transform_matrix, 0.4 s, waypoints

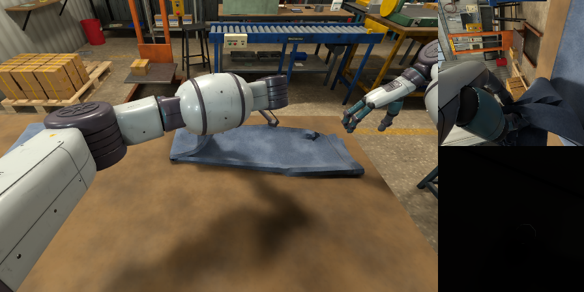R 790 -503 150, -1 0 -100, -1 100 0, 90, tips 21 3 153, 30 113 155, 6 113 155. L 847 33 174, -1 84 -53, -100 0 1, 0, tips 27 -58 150, 30 -85 153, 5 -73 156. Base. Head 0 43. Camera 221 0 592, 73 0 -68, 0 -100 0
right matrix: -1.000 -0.007 -0.006 0.790 -0.007 1.000 -0.002 -0.503 0.006 -0.001 -1.000 0.150; gripper: 0.090; thumb: 0.021 0.003 0.153; index: 0.030 0.113 0.155; middle: 0.006 0.113 0.155
left matrix: -0.004 -1.000 -0.007 0.847 -0.535 -0.004 0.845 0.033 -0.845 0.007 -0.535 0.174; gripper: 0.000; thumb: 0.027 -0.058 0.150; index: 0.030 -0.085 0.153; middle: 0.005 -0.073 0.156
base: 0.000 0.000 0.000
head: -0.001 0.750

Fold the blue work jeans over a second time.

right matrix: -1.000 -0.007 -0.006 0.790 -0.007 1.000 -0.001 -0.503 0.006 -0.001 -1.000 0.151; index: 0.030 0.113 0.154
left matrix: -0.002 -1.000 -0.002 0.845 -0.536 0.000 0.844 -0.010 -0.844 0.003 -0.536 0.129; thumb: 0.026 -0.083 0.137; index: 0.029 -0.069 0.148; middle: 0.007 -0.056 0.148
